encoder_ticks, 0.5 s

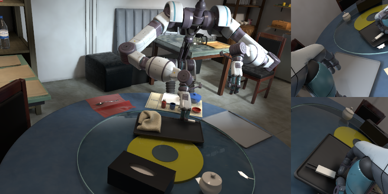R joints 73 47 -68 101 28 -72 71, 767 -238 54, 0 0 -100, 97 -26 0, 0, tips 24 43 133, 28 70 135, 9 55 79. L joints 70 45 -55 128 37 -87 54, 622 99 206, 1 -1 -100, -98 20 -1, 77, tips 21 -9 153, 30 -106 155, 6 -106 155. Torso joints 484. Base. Camera 1977 -734 794, -88 19 -43, 16 98 9
2883,2586,1269,3193,2371,1231,2858,0,24,43,133,28,70,135,9,55,79,2841,2563,1421,3504,2463,1061,2665,77,21,-9,153,30,-106,155,6,-106,155,484,0,0,2048

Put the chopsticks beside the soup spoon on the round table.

2880,2594,1271,3205,2372,1228,2860,0,24,46,132,28,67,134,9,55,79,2841,2563,1421,3504,2463,1061,2665,78,22,-8,153,30,-106,155,6,-107,155,484,0,0,2048
